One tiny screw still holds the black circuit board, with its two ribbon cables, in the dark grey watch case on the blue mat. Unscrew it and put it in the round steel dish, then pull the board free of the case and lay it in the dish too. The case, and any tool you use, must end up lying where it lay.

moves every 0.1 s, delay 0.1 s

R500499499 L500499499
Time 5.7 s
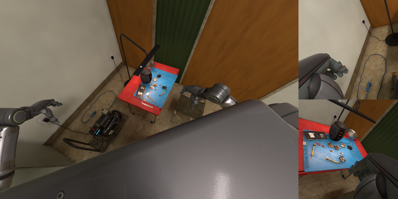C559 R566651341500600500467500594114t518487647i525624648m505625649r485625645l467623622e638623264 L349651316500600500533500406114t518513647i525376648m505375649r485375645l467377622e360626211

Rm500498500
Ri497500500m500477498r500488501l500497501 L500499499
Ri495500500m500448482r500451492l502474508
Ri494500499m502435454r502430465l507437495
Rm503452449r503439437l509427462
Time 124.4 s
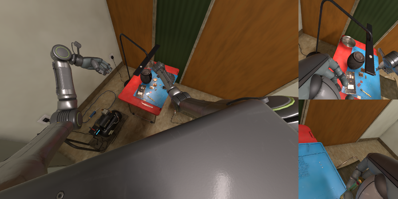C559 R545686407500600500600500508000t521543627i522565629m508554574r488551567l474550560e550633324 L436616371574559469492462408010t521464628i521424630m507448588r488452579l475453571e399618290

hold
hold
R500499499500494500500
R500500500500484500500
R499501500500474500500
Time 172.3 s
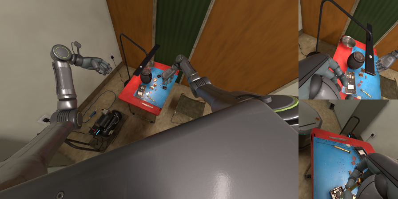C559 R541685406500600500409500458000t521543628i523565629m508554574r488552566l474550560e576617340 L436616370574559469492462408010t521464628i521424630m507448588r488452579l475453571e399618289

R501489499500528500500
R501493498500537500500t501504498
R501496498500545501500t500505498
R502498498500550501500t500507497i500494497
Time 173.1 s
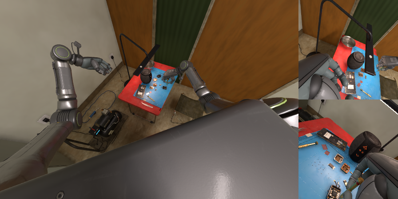C559 R542682406501600499411501546000t522543628i522565630m508554574r488552566l474550560e592632318 L436616370574559469492462408010t521464628i521424630m507448588r488452579l475453571e399618290

R501498499501552500500t501511495
R501498499501551500500
R501498499501552500500
R501498500501553500500
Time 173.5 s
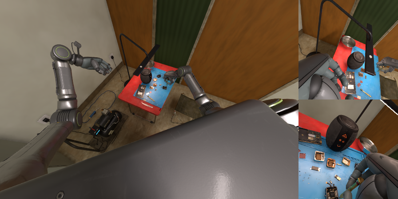C559 R542682405500600499442501582000t522543628i523565630m508554574r488552566l474550560e591638310 L436616371574559469492462408010t521464628i521424630m507448588r488452579l475453571e399618290

R502498500501556499500
R502498500501558499500
R502498499501561499500
R502498499501564498500
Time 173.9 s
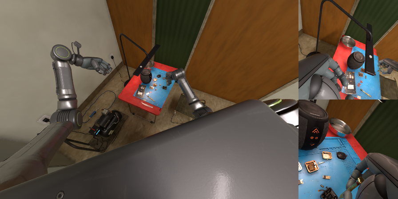C559 R543682406499600499505501600000t522543628i523565630m508554574r488552566l474550560e578644303 L436616371574559469492462408010t521464628i521424630m507448588r488452579l475453571e399618290

R502498499500567498500
R502498500500568498500
R502498499500569498500
R502498499500569498500
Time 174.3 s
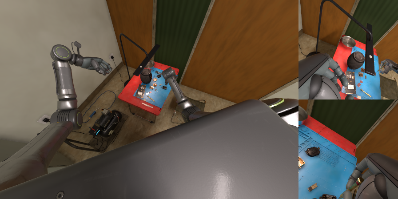C559 R544683406498600499569502573000t522543628i523565630m508554574r488552566l474550560e562644308 L436616371574559469492462408010t521464628i521424630m507448588r488452579l475453571e399618290

R502498499500564498500
R501497499499556498500
R501497499499542498500
R501497499499526498500
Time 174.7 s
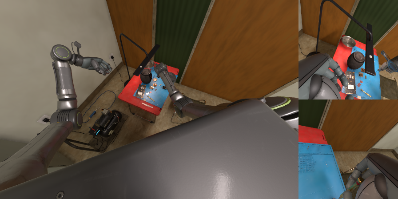C559 R545683406498600501598501519000t522543628i523565630m508554574r488552566l474550560e552636320 L436616371574559469492462408010t521464628i521424630m507448588r488452579l475453571e399618290

R501497499499513498500
hold
R500498499t501507497i501493497
Rt500505498i500496499
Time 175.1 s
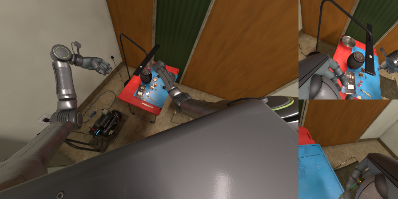C559 R545682406500600500600500508000t522543628i523565630m508554574r488552566l474550560e550634324 L436616370574559469492462408010t521464628i521424630m507448588r488452579l475453571e399618289

hold
R499500499i500495498
R498502500
R498504501
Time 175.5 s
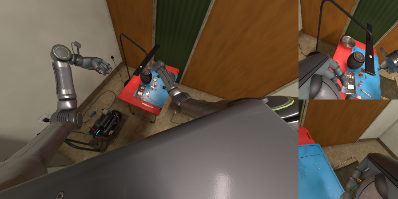C559 R545682405500600500600500508000t521543628i522565631m508554574r488552566l474550560e550634324 L436616370574559469492462408010t521464628i521424630m507448588r488452579l475453571e399618290

R498505501
R499506501
R499506500
R500505499
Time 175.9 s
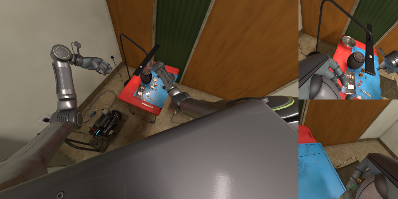C559 R544684406500600500600500508000t521543628i522565631m508554574r488552566l474550560e550634324 L436616370574559469492462408010t521464628i521424630m507448588r488452579l475453571e399618290

R500504499
R500502499
R500501499
R500501499
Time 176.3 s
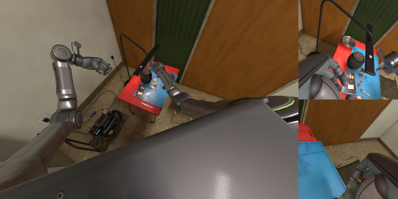C559 R544686406500600500600500508000t521543628i522565631m508554574r488552566l474550560e549634324 L436616370574559469492462408010t521464628i521424630m507448588r488452579l475453571e399618290

R500501499
R500501499
R500502499
R500499499t501506497i501494497
hold
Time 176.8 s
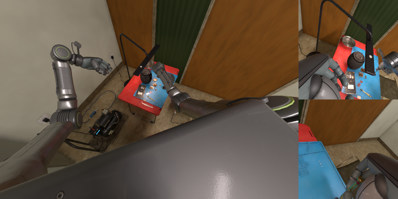C559 R544686406500600500600500508000t521543628i522565630m508554574r488552566l474550560e549634324 L436616371574559469492462408010t521464628i521424630m507448588r488452579l475453571e399618290

hold
hold
hold
hold
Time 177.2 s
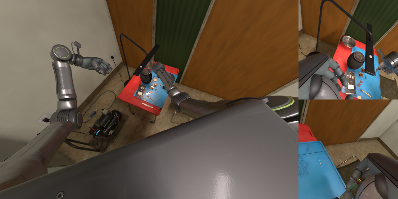C559 R544686406500600500600500508000t521543628i522565630m508554574r488552566l474550560e549634324 L436616370574559469492462408010t521464628i521424630m507448588r488452579l475453571e399618290

hold
hold
hold
R500497499
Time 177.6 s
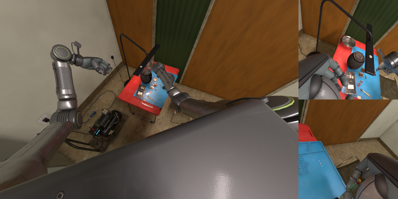C559 R544686406500600500600500508000t521543628i522565630m508554574r488552566l474550560e549634324 L436616370574559469492462408010t521464628i521424630m507448588r488452579l475453571e399618290

R500495500
R501495501
R502495502
hold
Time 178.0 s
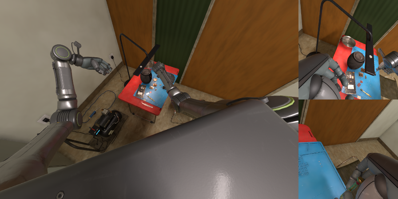C559 R544685406500600500600500508000t521543628i522565630m508554574r488552566l474550560e549633324 L436616370574559469492462408010t521464628i521424630m507448588r488452579l475453571e399618290

hold
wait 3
R500500499
R500501499
R500502499
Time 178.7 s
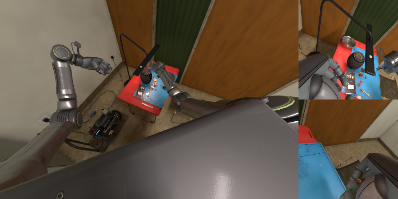C559 R545685407500600500600500508000t521543628i522565630m508554574r488552566l474550560e550633324 L436616370574559469492462408010t521464628i521424630m507448588r488452579l475453571e399618290

R500502499
R500502499
hold
R500501499
R500499499t500507497i501493496
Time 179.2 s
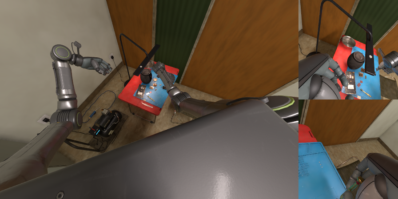C559 R544686407500600500600500508000t521543628i522565630m508554574r488552566l474550560e550633324 L436616370574559469492462408010t521464628i521424630m507448588r488452579l475453571e399618290

hold
hold
hold
hold
